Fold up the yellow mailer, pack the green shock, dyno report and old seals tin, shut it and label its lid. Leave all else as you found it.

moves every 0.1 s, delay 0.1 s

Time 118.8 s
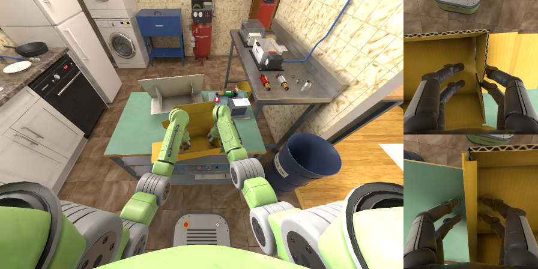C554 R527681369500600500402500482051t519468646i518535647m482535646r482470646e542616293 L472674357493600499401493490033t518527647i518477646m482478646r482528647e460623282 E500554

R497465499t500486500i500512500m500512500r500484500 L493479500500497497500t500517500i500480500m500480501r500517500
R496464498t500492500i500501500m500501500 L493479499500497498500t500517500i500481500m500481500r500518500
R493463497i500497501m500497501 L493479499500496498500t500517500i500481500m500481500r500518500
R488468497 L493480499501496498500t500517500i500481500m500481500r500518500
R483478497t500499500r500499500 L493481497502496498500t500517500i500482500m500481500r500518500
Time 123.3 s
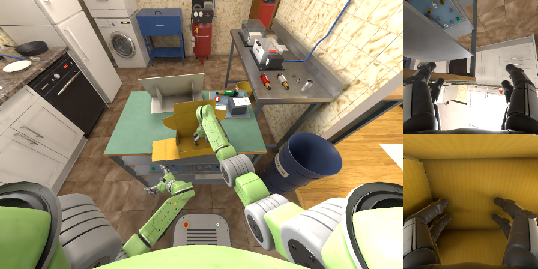C554 R507680370500600503402500482084t519450647i518550646m482550646r482450646e533614296 L439688312428557540451500413126t518573646i518427646m482435649r482573646e438633228 E500554

R503509497498500499500 L501520496m500494498
R503513496498500499500i500499501 L499520501
R504517496497500499500 L500511502
R504519495 L501504500
hold
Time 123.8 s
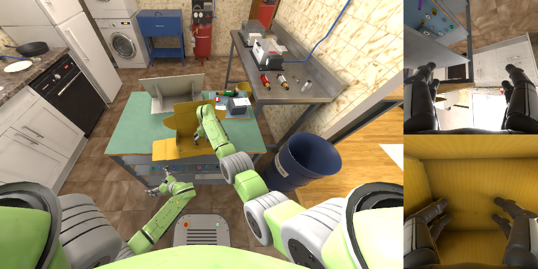C554 R507680372500600501402500482084t519450646i518551646m482550646r482450646e533613299 L439696312428558537451493413126t518573646i518427646m482427647r482573646e440635231 E500554

R504519495i500498502m500500501r500499502
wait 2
L500500502
R504518495i500497502m500499501r500499502
R501509495i500496502
R497498494498500500500
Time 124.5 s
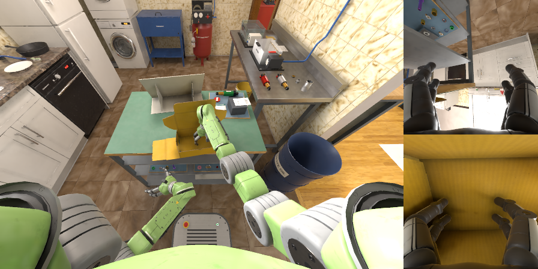C554 R507680372499600501402500482085t519450647i518551646m482551647r482451646e533613299 L439696312428559537450493413126t518573646i518427646m482427647r482573646e440635231 E500554

R484487490498500503500i500496501m500498500
R470475487498500506500m500499500 L501499499
R461468486498500508500i500501499m500500499r500501499
R457469484498500509500i500502499
R455473486498501510500i500502499
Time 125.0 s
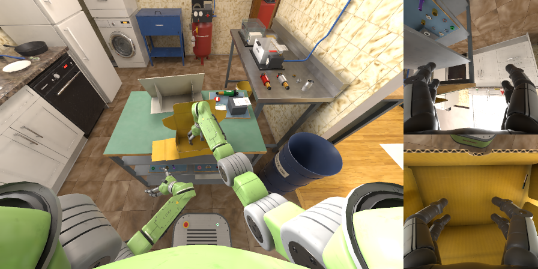C554 R498673366494600499402494482081t519450647i518547648m482549647r482449648e530611295 L439696311428559537450493413126t518573646i518427646m482427647r482573646e439635229 E500554

R454478488498501510500t500501500
R457489490498500508500
R464501491498500507500e488496502
R479517494
R493530497
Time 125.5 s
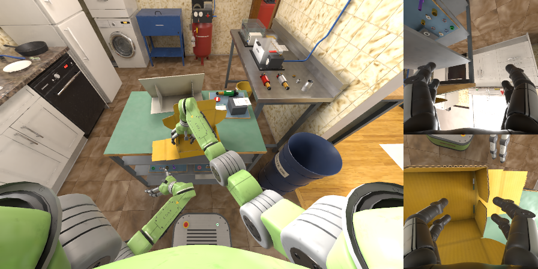C554 R473664360478597495404478484082t519451647i518549647m482549646r482450647e524609296 L439696311428559537450493413126t518573646i518427646m482427647r482573646e440635230 E500554

R501533499
R503527500501500501500
R503522500
R503518499
R502514498
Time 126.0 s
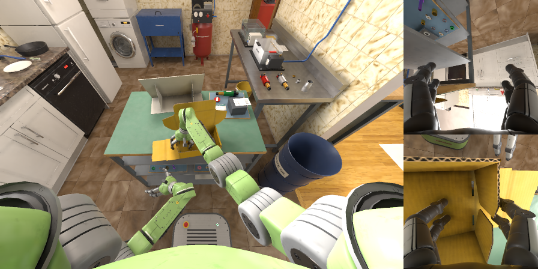C554 R471678360476597495404476484082t519451647i518549647m482549646r482451646e523613296 L439697311428559537450493413126t518573646i518427646m482427647r482573646e440635230 E500554

Rt500499500
hold
Rt500498501r500497501
Rt500501501i500498500m500497500r500501501 L500500502
R503513498t500503501i500496500m500495501r500506501 L498499509501501500500
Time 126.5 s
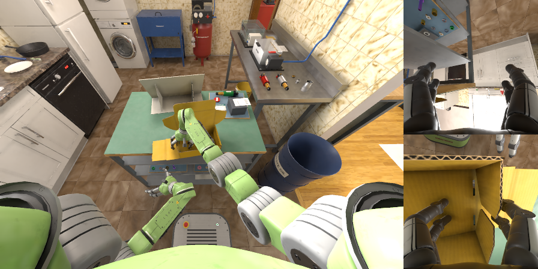C554 R471678361478598497404478484081t519452646i518549647m482549646r482452646e523613297 L439697311428559537450493413126t518573646i518427646m482427647r482573646e440635231 E500554

R504513498t500510500i500485499m500484500r500517500 L497499519502501499500
R504513498t500520498i500471496m500471496r500531496 L496499524503501499500
R503513498t500531494i500458489m500458488r500545488 L495499524503501499500
R502512498t500525496i500473493m500473492r500527492 L495499523503501499500
R502509498t500513498i500489497m500489497r500510497 L495498521503501499500
